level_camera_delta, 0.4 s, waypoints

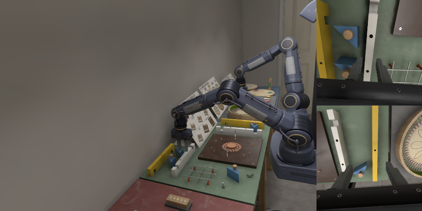R 514 547 1547, 0 100 0, 48 0 88, 71. L 57 650 1174, 0 100 0, 88 0 -48, 30. Base. Camera 1564, -4 30 95, 99 13 0

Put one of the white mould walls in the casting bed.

R500500500 L500549501500500500500
